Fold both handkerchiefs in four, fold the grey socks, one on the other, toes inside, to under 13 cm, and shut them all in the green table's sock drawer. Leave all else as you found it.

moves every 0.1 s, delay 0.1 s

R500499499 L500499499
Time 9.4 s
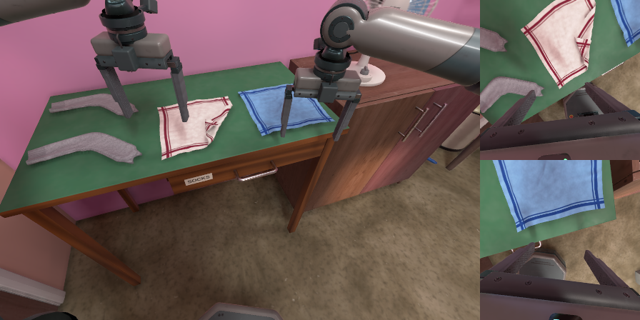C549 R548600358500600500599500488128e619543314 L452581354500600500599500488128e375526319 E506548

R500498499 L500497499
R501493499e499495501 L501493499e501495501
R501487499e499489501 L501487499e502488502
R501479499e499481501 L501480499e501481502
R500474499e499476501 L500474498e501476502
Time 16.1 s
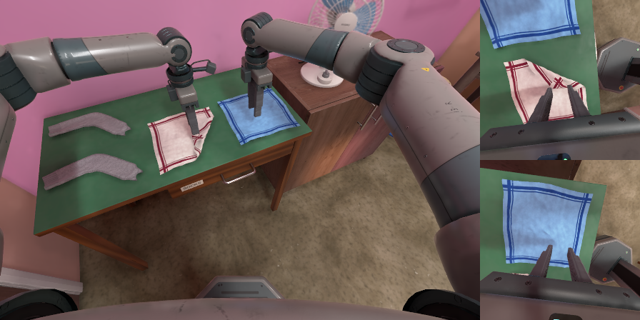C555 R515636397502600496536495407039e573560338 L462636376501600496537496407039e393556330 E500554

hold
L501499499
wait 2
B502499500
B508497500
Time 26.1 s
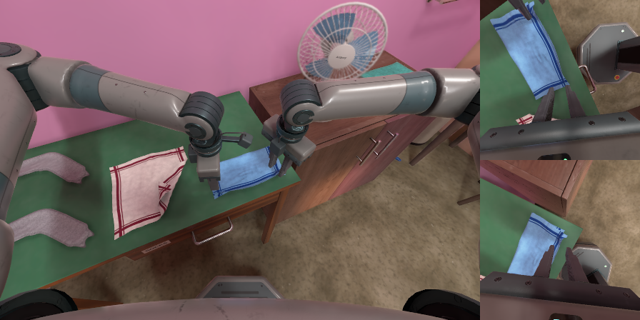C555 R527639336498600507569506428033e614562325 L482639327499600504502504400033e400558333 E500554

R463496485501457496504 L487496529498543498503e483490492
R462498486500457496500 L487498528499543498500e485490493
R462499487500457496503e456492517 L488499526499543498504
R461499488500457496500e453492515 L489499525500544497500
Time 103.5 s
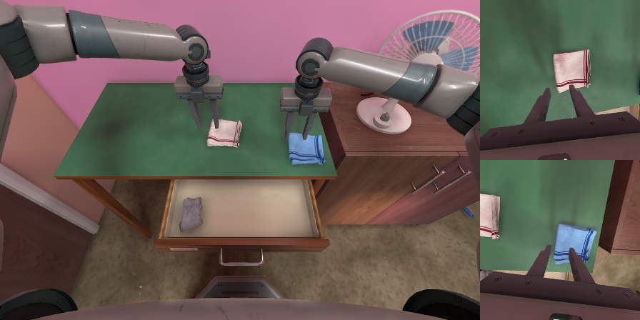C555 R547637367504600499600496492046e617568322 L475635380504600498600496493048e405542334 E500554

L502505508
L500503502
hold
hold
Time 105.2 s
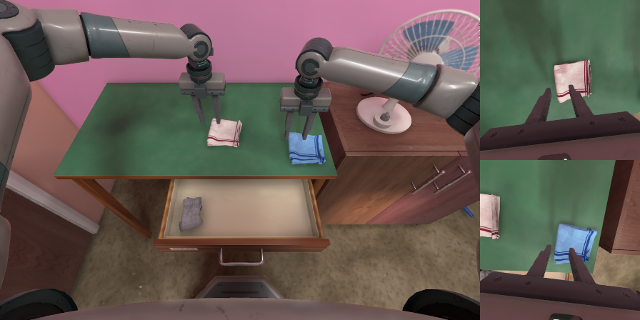C555 R547637367504600499600496492046e616568322 L476637385504600500600496492045e408544336 E500554

R500531498 L499531500
R500532498 L499532500
R500527498 L499527500
R500520498 L499520499
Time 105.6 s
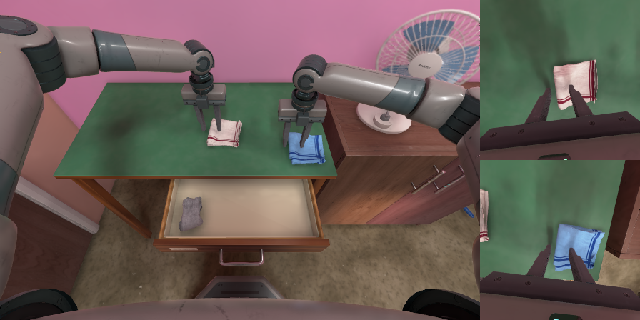C555 R547648366504600499600496492046e616573321 L476648386504600500600496492045e409550336 E500554

R500514498 L499514499
R502508498 L502508498
R504503499501501500491e501499500 L504503499500500500492e508502501
R506503499500501499500 L506503498
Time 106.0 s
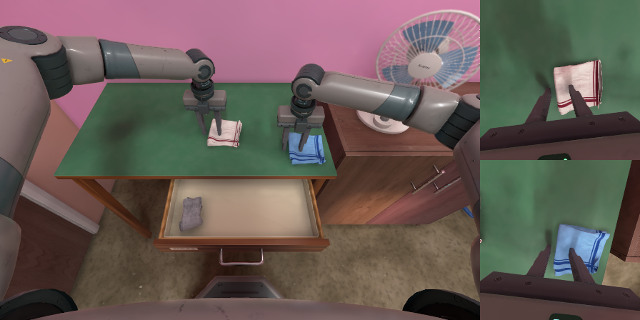C555 R547652367504600500600496492046e616577321 L475652386504600500600496492044e410554337 E500554

R507503499500500499491 L507503499500500500490
R508503498 L508503498
R508503498500500500490 L507503498500500500490
R508503498 L508503498
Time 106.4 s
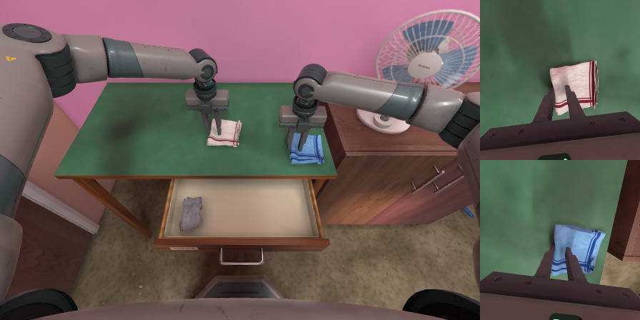C555 R550652367505600500599495491018e617575321 L478652386504600500600496492018e412553338 E500554

R507504498499500500491 L507503498500500500491
R508504498 L507503498
R508504498 L506503498499500500495
R507503498500500500500 L505502498499500500495
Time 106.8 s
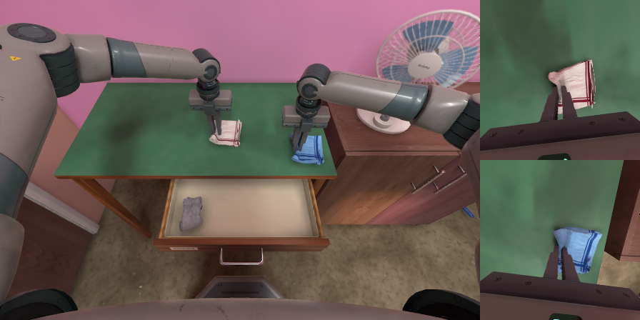C555 R551652367505600500600495491008e619575320 L480652386504600501600496492004e413553338 E500554

R504502498
R502501498 L502501498
R501500498 L501499498
R502495498 L501494498
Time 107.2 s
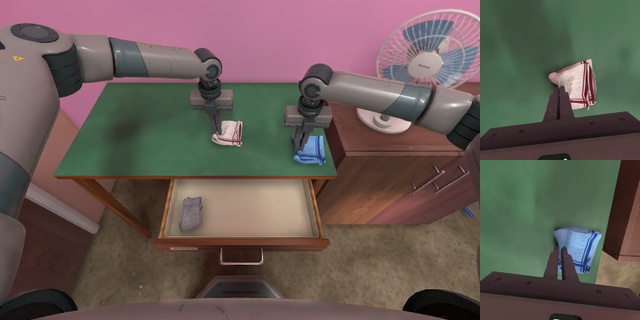C555 R552651366504600500600496491008e620575319 L481651386504600500600496492003e414553338 E500554

R504488498 L503487498
R505475497500500500495 L505475497
R507464495e503490500 L507464494e501479500
R508456492e510477498 L508456491e501473500
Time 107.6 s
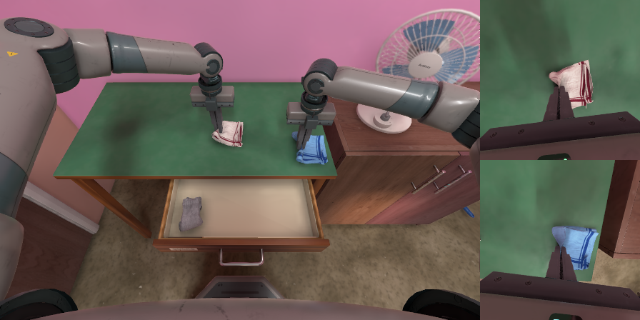C555 R554646365504600500600496491003e621573318 L482646385504600500600496492003e414551337 E500554

R509453488 L509452488e501472499
R509451486 L509452486e500473498
R509454485 L508454486e499475497
R507463488 L506464488e501480498
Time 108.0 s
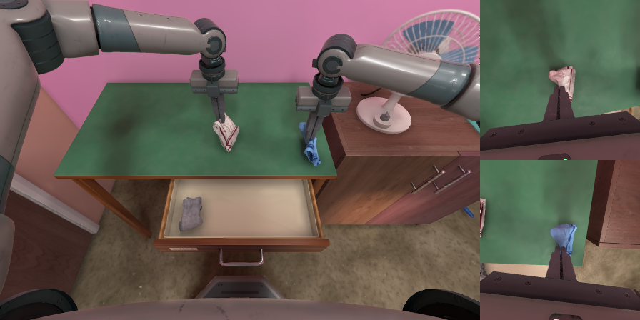C555 R557630362504600500600496491003e625565316 L486630381504600500600496492003e413541337 E500554

R505475491 L505475491
R502487495 L503487494
hold
L499498499
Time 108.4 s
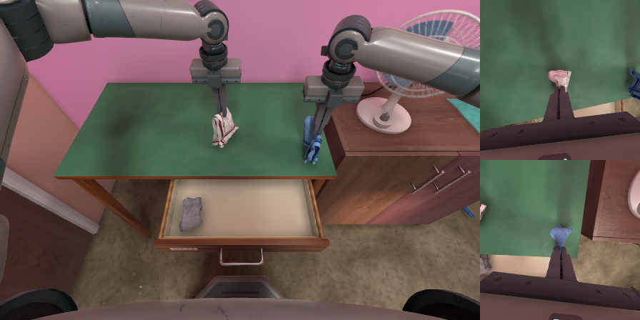C555 R559622359504600500600496491003e628560315 L487622378504600500600496492003e413535336 E500554

hold
hold
hold
hold
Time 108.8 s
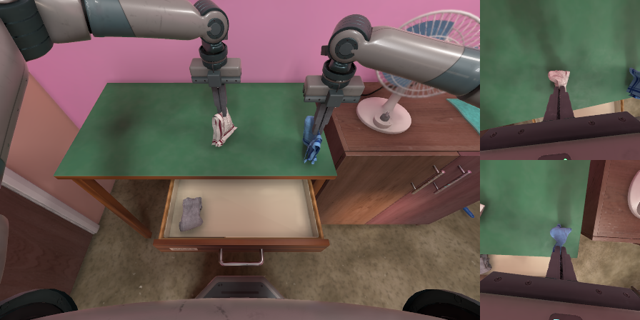C555 R559622359504600500600496491003e628560315 L487622378504600500600496492003e413535336 E500554

hold
hold
hold
hold
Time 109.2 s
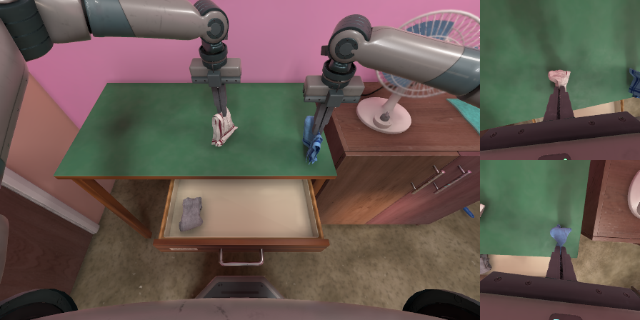C555 R559622359504600500600496491003e628560315 L487622378504600500600496492003e413535336 E500554

hold
hold
hold
hold
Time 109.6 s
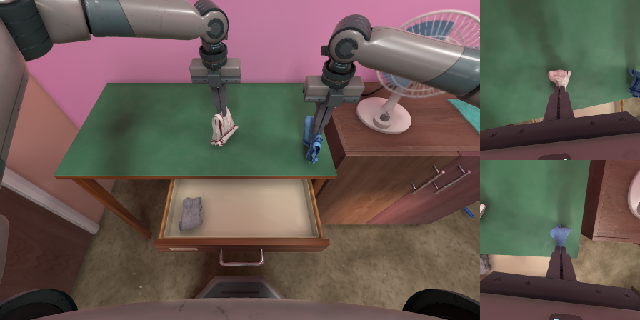C555 R559622359504600500600496491003e628560315 L487622378504600500600496492003e413535336 E500554

hold
hold
hold
hold
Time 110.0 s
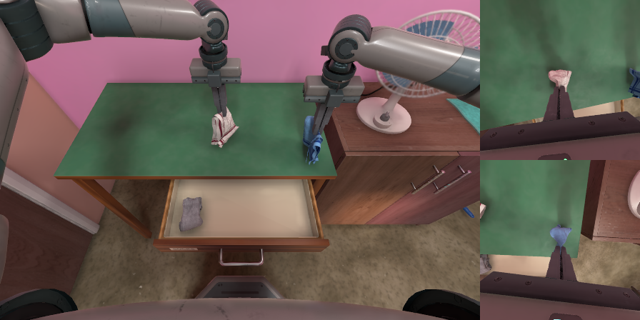C555 R559622359504600500600496491003e628560315 L487622378504600500600496492003e413535336 E500554

hold
hold
hold
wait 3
R499499495 L502499493
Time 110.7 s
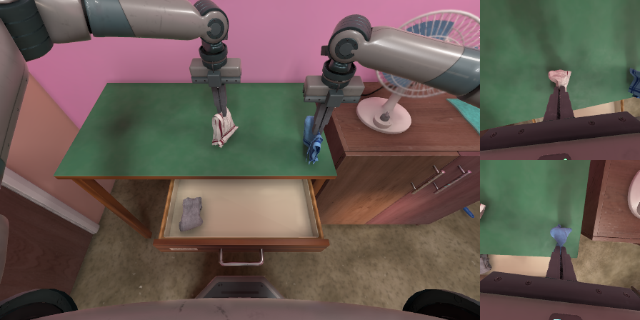C555 R559622359504600500600496491003e628560315 L487622378504600500600496492003e413535336 E500554

R498499490 L505500485
R497499480500499501500 L510500471500499501500
R495500472500498501500 L515500459
R494500464500498501500 L520500447500498501500e507491500
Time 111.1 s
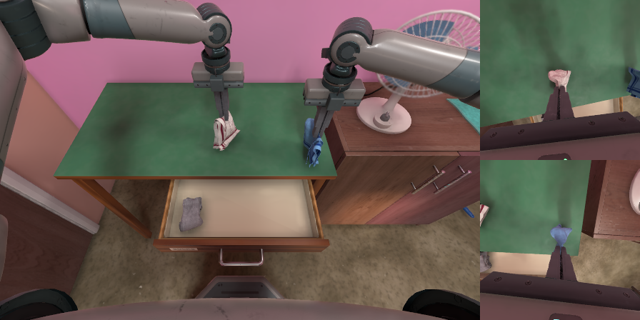C555 R558622355504600500600496492003e629560314 L490622372504600500600496493003e413534336 E500554

R493500460500498501500 L523500441500498501500e511490501
R493500458499498501500 L524501438500498501500e516490502
R493501458499497502500 L524501437500498501500e520492503
R492501458499497502500 L524502436499498501500e524494504
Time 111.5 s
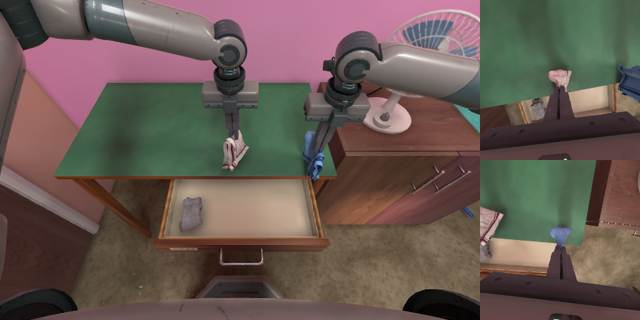C555 R556623341503600500600497494003e632561311 L498623352502600501600498495003e416530336 E500554

R492502458 L523502437499498501500e527494504
R493507459499498501500 L522507439499498501500
R493516460499498501500 L519516443499498501500
R495530467500498501500 L514530454499498501500
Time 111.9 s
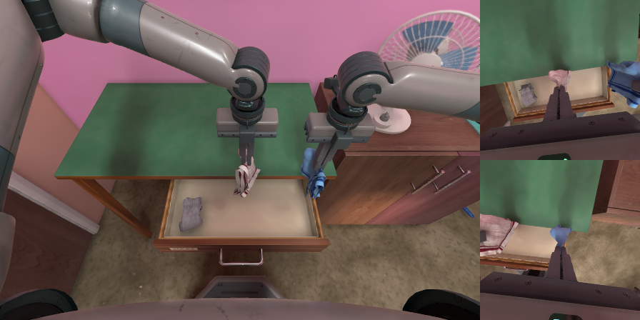C555 R553625327501600500600499497003e635563309 L506625330501600501600499498003e425527338 E500554

R496542474 L508543466
R498551481 L503552477e519536507
R496554485 L499554483500500499500
R490551488500500497500 L491551488500500496500
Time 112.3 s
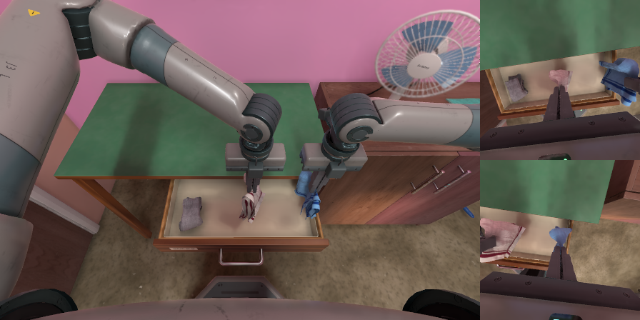C555 R552640318500600500600500499003e635572306 L509640319500600500600500499003e434536340 E500554

R482546491500500494500 L482546491500500493500
R472538494500499491500 L472538495500500490500
R467532497500499489500e445527533 L466532498500500489500
R466526499501500489500e443523532 L466527499500500489500
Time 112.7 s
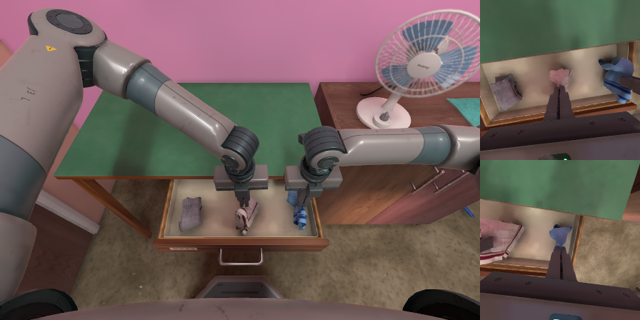C555 R545656316508600499600492499003e627584310 L502656316508600500600492499003e428550341 E500554

R469524499501500490500e445520527 L469524499500500490500e446523485
R472522499500500491500 L472523498500500491500e452519485
R474522499500500492500 L474522499501500492500e456520483
R475521499500500493500e455507517 L475522499501500493500
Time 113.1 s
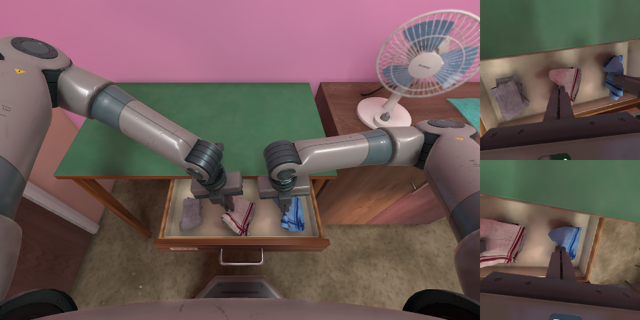C555 R535665316520598499598480499003e608591320 L492665316520598500598480499003e408558336 E500554

R476521499501500494500e457502516 L475521499500500494500
R479518500501500495500 L479518499500500494500
R484514500500500496500 L483514500500500495500
R489507499 L488508499
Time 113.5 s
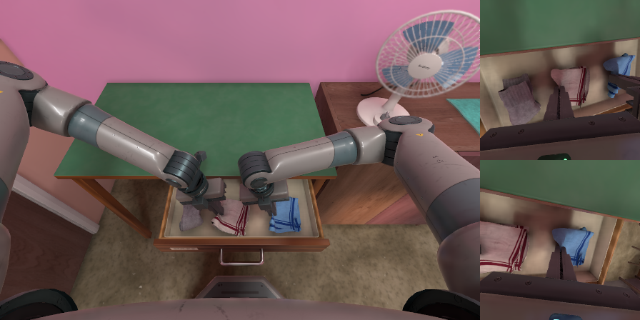C555 R527673316528596500596472499003e593594325 L484673316528596500596472499003e395565330 E500554

R492503499500500499510 L492503499500500499509
R493500499 L494500499
R493499499501500500517 L494499499500500500508e490503494
R492498499 L492498499
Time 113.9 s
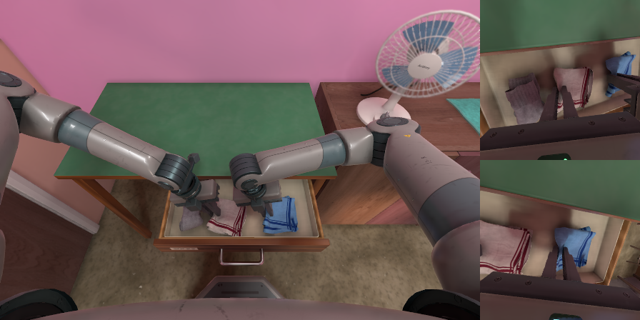C555 R524674316529596499596471499020e587596326 L480674316530595500595470499020e389566327 E500554

R491497499 L491497499
R491494499e490493506 L490494499
R491490500e489487509 L491490499
R492482500500500501500e492477512 L492482499500500502500
